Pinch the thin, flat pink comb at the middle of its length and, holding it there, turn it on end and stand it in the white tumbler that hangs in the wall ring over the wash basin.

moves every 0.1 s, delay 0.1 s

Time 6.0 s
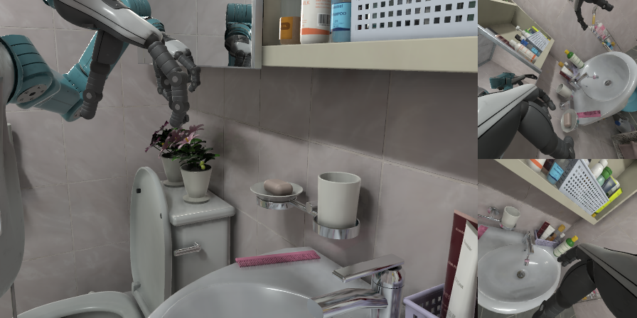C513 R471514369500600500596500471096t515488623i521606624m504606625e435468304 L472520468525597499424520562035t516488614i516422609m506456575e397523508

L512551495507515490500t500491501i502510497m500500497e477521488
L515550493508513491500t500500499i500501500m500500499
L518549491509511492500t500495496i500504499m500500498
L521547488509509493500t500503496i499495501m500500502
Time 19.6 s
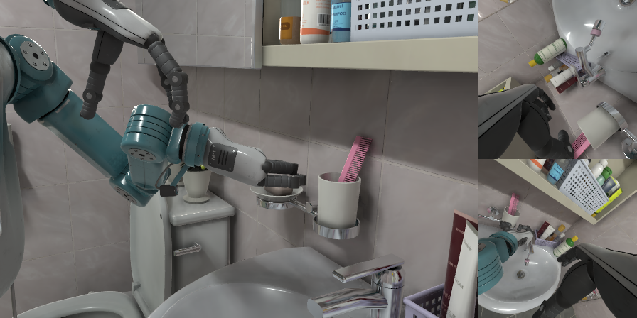C513 R471514369500600500596500471096t515488623i521606624m504606625e435468304 L520541405581523555444497583029t516484607i516423607m506457574e449560459

hold
hold
L500500500
hold
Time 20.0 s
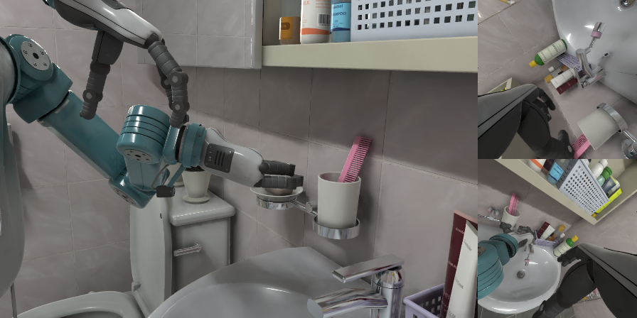C513 R471514369500600500596500472096t515488623i521606624m504606625e435468304 L520541405580523555444497583029t516484607i516423607m506457574e449561458

hold
hold
hold
hold
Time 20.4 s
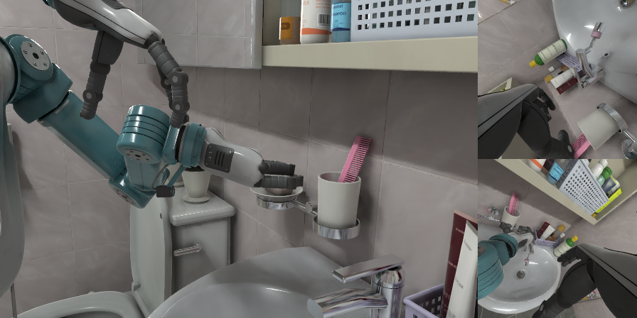C513 R471514369500600500596500471096t515488623i521606624m504606625e435468304 L520541405580523555444497583029t516484607i516423607m506457574e449561458

hold
hold
hold
hold
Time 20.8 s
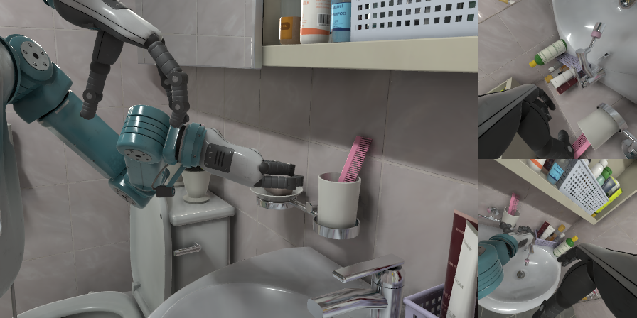C513 R471514369500600500596500471096t515488623i521606624m504606625e435468304 L520541405580523555444497583029t516484607i516423607m506457574e449561458

hold
hold
hold
hold
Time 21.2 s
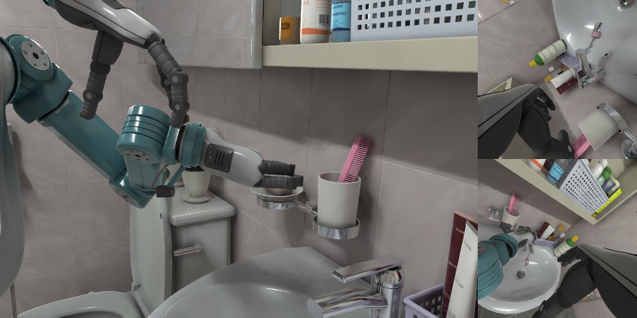C513 R471514369500600500596500471096t515488623i521606624m504606625e435468304 L520541405580523555444497583029t516484607i516423607m506457574e449561458

done
